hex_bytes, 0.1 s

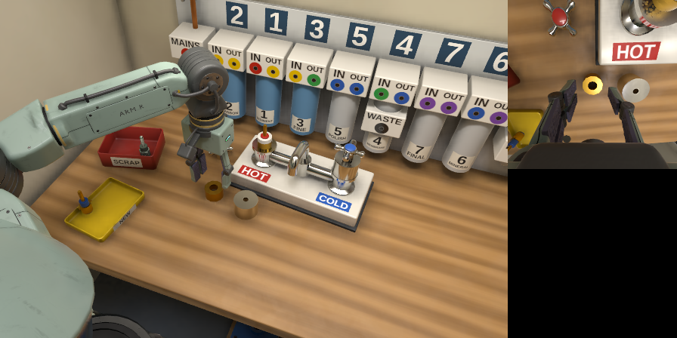R -81 624 583, 0 100 0, 89 0 -46, 54. Camera 689, 1 72 69, 100 -1 0

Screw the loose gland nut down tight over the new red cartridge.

8008018758008008008D0
